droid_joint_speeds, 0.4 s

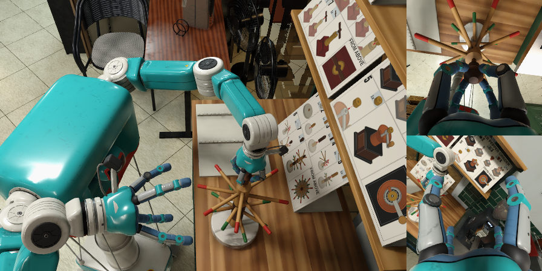R joints 80 74 -13 119 -94 72 -49, 422 -203 1489, 78 58 -24, 58 -81 -8, 126, tips 0 -73 123, 72 0 123, 0 72 123, -72 0 123. L joints 102 28 -68 60 101 -104 -141, 525 71 1204, -3 -1 -100, 96 -28 -2, 30, tips 0 20 123, 22 0 123, 0 -23 122, -22 0 122. Torso joints 525. Base. Camera 543 -460 2054, -17 59 -79, 95 31 2

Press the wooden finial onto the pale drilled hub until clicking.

[0.00, 0.00, 0.00, 0.00, 0.00, 0.00, 0.00, 0.00, 0.000, 0.000, 0.000, 0.000, 0.000, 0.000, 0.000, 0.000, 0.000, 0.000, 0.000, 0.000, -0.03, 0.00, -0.02, 0.00, -0.02, 0.03, -0.01, 0.88, 0.000, 0.000, 0.000, 0.000, 0.000, 0.000, 0.000, 0.000, 0.000, 0.000, 0.000, 0.000, -0.001, 0.000, 0.000, 0.000]
